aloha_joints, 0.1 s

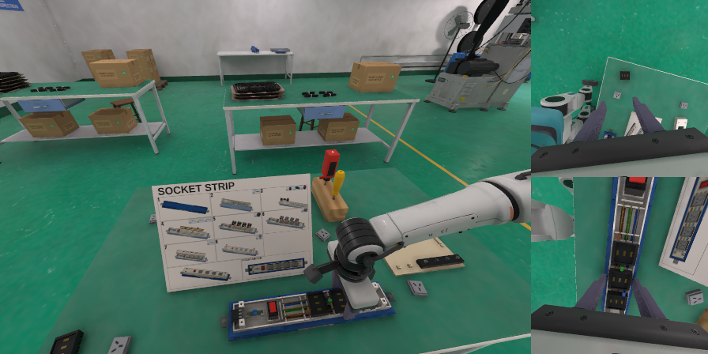R joints 92 55 -123 130 -111 74 -3, 305 -260 843, -2 -14 -99, 99 -12 0, 61. L joints 114 75 -90 119 107 -107 -26, 350 340 1108, 0 0 -100, 96 28 0, 61. Torso joints 408. Base. Camera 154 -21 1390, 77 -19 -61, -24 -97 0
[1.986, 1.305, -1.565, 2.082, 1.871, -1.867, -0.461, 0.48, 1.608, 0.961, -2.150, 2.277, -1.941, 1.291, -0.060, 0.48, 0.408, 0.000, 0.000, 0.000]

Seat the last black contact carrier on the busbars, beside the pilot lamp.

[1.977, 1.290, -1.568, 2.066, 1.863, -1.860, -0.333, 0.54, 1.648, 0.989, -2.129, 2.304, -1.897, 1.320, -0.081, 0.48, 0.408, 0.000, 0.000, 0.000]
